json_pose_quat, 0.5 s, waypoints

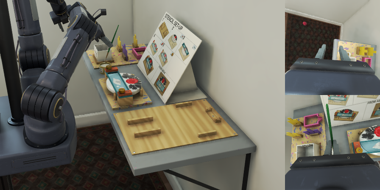R 412 356 139, 63 5 -78, -4 -100 -9, 5. L 248 600 164, 23 49 -84, 96 0 27, 45. Base. Camera 42 -1453 838, 25 85 -47, 96 -29 -1
{"right": {"position": [0.412, 0.356, 0.139], "rotation": [0.036, -0.942, 0.033, -0.332], "gripper": 0.005}, "left": {"position": [0.248, 0.600, 0.164], "rotation": [0.085, -0.652, -0.703, -0.270], "gripper": 0.045}, "base": [0.000, 0.000, 0.000]}

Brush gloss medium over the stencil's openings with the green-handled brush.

{"right": {"rotation": [0.037, -0.942, 0.033, -0.333], "gripper": 0.000}}
